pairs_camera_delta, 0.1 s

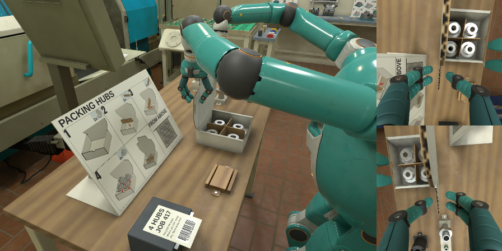R 111 -203 1026, -9 93 37, -92 -22 34, 24, tips 0 -21 145, 12 20 146, -12 20 146. L 26 -94 844, 5 76 65, 93 21 -32, 25, tips 0 21 145, 12 -20 147, -12 -20 146. Base. Camera 1422, 1 -85 -52

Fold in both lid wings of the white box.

R: position x=+0 y=+0 z=+0 grip=-9 thumb thumb_x=+0 thumb_y=+5 thumb_z=+0 index index_x=+0 index_y=-5 index_z=+0 middle middle_x=+0 middle_y=-4 middle_z=+0 | L: position x=+0 y=+0 z=+0 grip=-9 thumb thumb_x=+0 thumb_y=-5 thumb_z=+0 index index_x=+0 index_y=+5 index_z=+0 middle middle_x=+0 middle_y=+4 middle_z=+0 | base forward=+0 left=+0 turn_left=+0.0
